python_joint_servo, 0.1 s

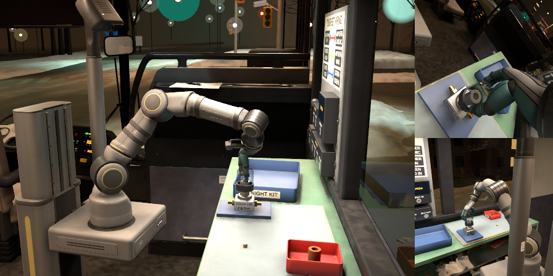R joints -40 32 -48 80 56 96 -121, 461 142 993, 2 0 -100, -35 94 -1, 47, tips 13 8 104, 18 68 105, 3 68 105. Torso joints 487. Base. Camera 714 -1182 1424, -27 94 -22, 96 27 0
arm.servo_j([-0.693, 0.566, -0.841, 1.401, 0.977, 1.681, -2.120])
arm.gripper.move(0.047)
arm.move_thumb(0.013, 0.008, 0.104)
arm.move_index(0.018, 0.068, 0.105)
arm.move_middle(0.003, 0.068, 0.105)
torso.move(0.487)
base.move(0.000, 0.000, 0.000)

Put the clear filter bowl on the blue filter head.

arm.servo_j([-0.692, 0.572, -0.836, 1.417, 0.979, 1.665, -2.134])
arm.gripper.move(0.033)
arm.move_thumb(0.014, 0.027, 0.102)
arm.move_index(0.018, 0.055, 0.103)
arm.move_middle(0.004, 0.061, 0.104)
